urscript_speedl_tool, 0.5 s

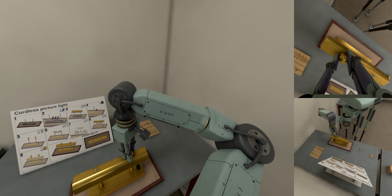R -68 356 265, 0 100 0, -49 0 -87, 24. Base. Camera 518, 0 41 91, 100 0 0

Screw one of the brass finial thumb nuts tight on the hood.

speedl(in_tool([0.000, 0.000, 0.001, 0.00, 0.00, 0.58]), a=5)
rq_move(226)
set_base([0.000, 0.000, 0.000])
